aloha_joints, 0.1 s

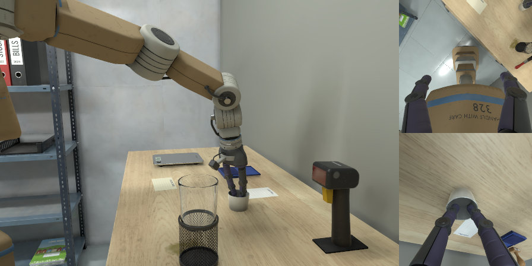R joints 82 6 132 36 48 13 137, 559 -410 54, 27 1 -96, 22 97 7, 14, tips 0 -20 157, 0 10 156. L joints 159 -15 -114 74 -65 75 -87, 284 -9 491, 0 0 -100, 0 -100 0, 126, tips 0 75 146, 0 -74 147. Torso joints 675. Camera -177 -787 375, 81 56 -18, 57 -82 -1
[2.774, -0.266, -1.983, 1.294, -1.132, 1.309, -1.527, 1.00, 0.000, 0.075, 0.146, 0.000, -0.074, 0.147, 1.435, 0.108, 2.297, 0.626, 0.834, 0.230, 2.398, 0.11, 0.000, -0.020, 0.157, 0.000, 0.010, 0.156, 0.675]

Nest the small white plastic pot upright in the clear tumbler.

[2.774, -0.267, -1.984, 1.293, -1.132, 1.310, -1.527, 1.00, 0.000, 0.075, 0.146, 0.000, -0.074, 0.147, 1.438, 0.101, 2.294, 0.637, 0.834, 0.225, 2.398, 0.17, 0.000, -0.028, 0.157, 0.000, 0.010, 0.155, 0.675]
